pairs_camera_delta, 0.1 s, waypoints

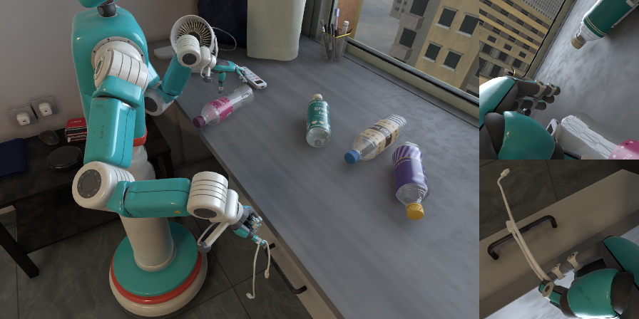R 40 155 595, 75 65 12, -13 -3 99, 0, tips 10 28 81, 11 35 82, 4 30 42, -6 28 37, -15 27 34. L -20 -211 904, 23 62 74, -91 42 -6, 63, tips 10 8 81, 14 -69 82, 3 -70 83, -8 -70 80, -19 -69 68. Camera 1309, 1 -74 -67

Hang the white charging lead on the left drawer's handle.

R: position x=+25 y=+1 z=+21 rotation rx=+2.2 ry=+1.9 rz=+0.2 thumb thumb_x=+1 thumb_y=+7 thumb_z=-3 index index_x=+1 index_y=-7 index_z=-3 ring ring_x=+0 ring_y=-2 ring_z=+1 little little_x=+0 little_y=+0 little_z=+0 | L: position x=+0 y=+0 z=+0 rotation rx=-0.3 ry=-0.2 rz=+0.2
